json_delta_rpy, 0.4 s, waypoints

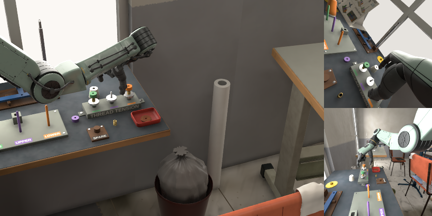R 562 -313 890, 11 3 -99, 54 84 8, 53, tips 20 9 149, 20 109 150, 8 53 90, -13 49 80. Camera -969 -651 1916, 81 9 -58, 12 -99 1

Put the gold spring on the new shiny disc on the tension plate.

{"arm": {"position": {"x": -39.0, "y": -10.6, "z": 0.9}, "rotation": {"roll": -7.4, "pitch": -5.9, "yaw": -12.0}, "grip": 0.26, "thumb": {"thumb_x": -0.1, "thumb_y": 15.6, "thumb_z": 0.0}, "index": {"index_x": 0.0, "index_y": -17.3, "index_z": 0.2}, "middle": {"middle_x": 0.0, "middle_y": 0.0, "middle_z": 0.1}, "ring": {"ring_x": 0.0, "ring_y": 0.0, "ring_z": 0.1}}}
